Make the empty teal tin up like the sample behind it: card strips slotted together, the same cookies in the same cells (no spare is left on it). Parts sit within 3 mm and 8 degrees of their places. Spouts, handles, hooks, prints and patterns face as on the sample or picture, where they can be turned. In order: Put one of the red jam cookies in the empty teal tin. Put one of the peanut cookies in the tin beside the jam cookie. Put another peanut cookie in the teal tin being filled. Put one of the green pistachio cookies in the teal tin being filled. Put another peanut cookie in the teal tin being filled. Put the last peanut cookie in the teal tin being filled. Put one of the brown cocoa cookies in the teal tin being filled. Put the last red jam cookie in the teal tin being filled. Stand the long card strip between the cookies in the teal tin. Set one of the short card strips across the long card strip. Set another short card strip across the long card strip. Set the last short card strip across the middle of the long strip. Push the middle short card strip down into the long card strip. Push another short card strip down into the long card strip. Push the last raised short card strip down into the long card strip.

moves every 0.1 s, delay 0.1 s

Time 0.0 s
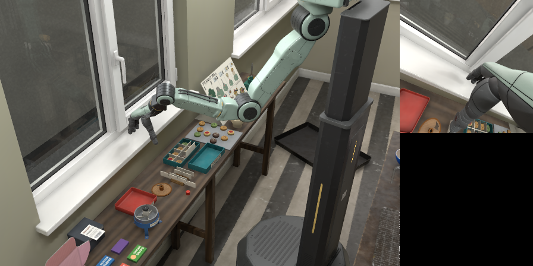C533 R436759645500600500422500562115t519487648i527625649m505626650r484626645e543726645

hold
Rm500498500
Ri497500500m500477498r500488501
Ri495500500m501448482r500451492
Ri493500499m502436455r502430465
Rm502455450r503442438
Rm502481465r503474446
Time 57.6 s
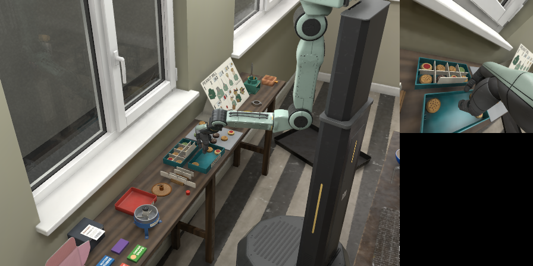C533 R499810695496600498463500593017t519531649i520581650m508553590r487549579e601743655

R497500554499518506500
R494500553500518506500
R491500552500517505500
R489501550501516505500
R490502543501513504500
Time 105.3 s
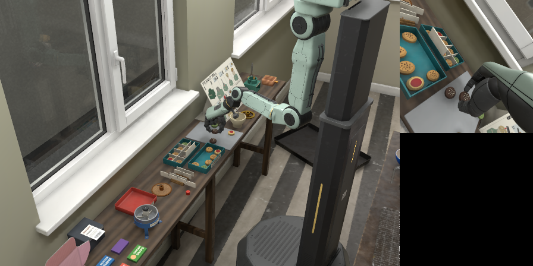C533 R515810730502598517401500512016t519531648i520579650m509552581r487549573e598743656

R486500456500472500500t501505499i501495499r500501499
R486500455499470500500t501506499i501494499m500500499
R486500456499471500500t500507499i501493499m500500498r500501498
R487501460499475500500
R488502465499480500500m500501498r500500498
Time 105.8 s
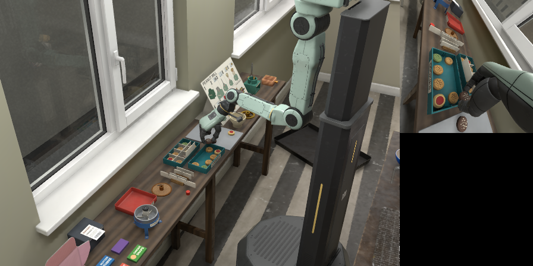C533 R506810707494598517408501462015t520532648i520579650m509553580r487551571e599743655

R491503474499487500500
R495504485499493501500
R498504493499497501500t501505499i501495499
R499503496499499500500t500504499i500496499m500499501r500500501
R499502498499499500500m500499502r500500502
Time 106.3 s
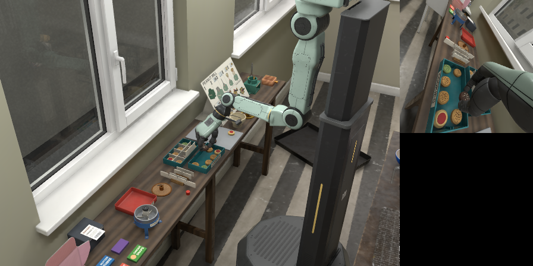C533 R503811697491598515416500446016t519532649i521579651m509554578r487550569e598743656

Rm500499503
Rr500499502
hold
hold
R500506500
R500512500
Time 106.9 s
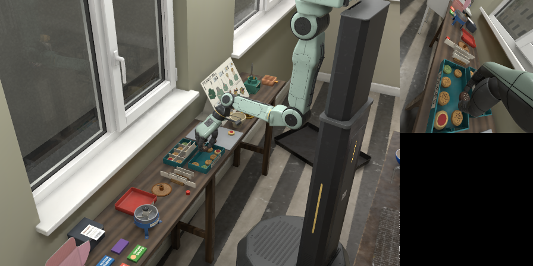C533 R503812696491599514416500445015t519532648i520579650m509552581r487549572e598743656

R500515500
R500515500
R500512500
R500507500
R500503500
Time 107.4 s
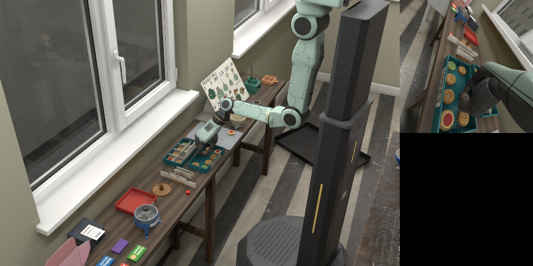C533 R503819696491599514416500445015t519532648i520579650m509552581r487549572e597743657

R501502499
R501502500
R500501500
hold
hold
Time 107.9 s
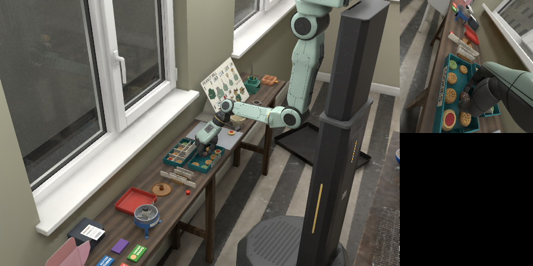C533 R503820696491599514416500445015t519532648i520579650m509552581r487549572e597743657

hold
Rt500502500i500498500
Rt500499500i500499500
Ri500501500
Rt500499500
Rt500499500i500501500
Ri500501500
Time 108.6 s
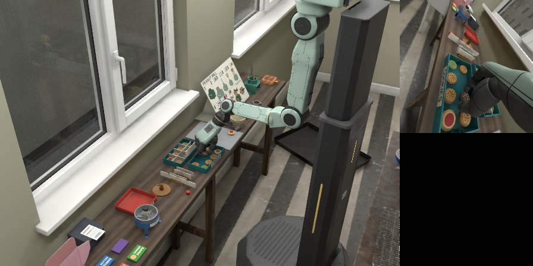C533 R503820696491599514416500445018t519530649i520581651m509552581r487549572e597743657

Rt500495500i499505500
Ri499506499m500500503r500499504
Rm500498504r500499505
Rt501499500m499498504r500499505
Rm499499504r500500503
Rm499502504r500500502
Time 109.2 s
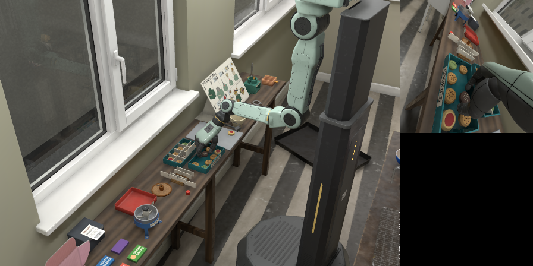C533 R503820696491599514416500445024t519525649i519587650m508551586r487548578e597743657

R500494500m500501502
R501482500i500499500m500501502r500500501
R506475507500501500500m500501501
R514477519501503501500
R521485530502505501500
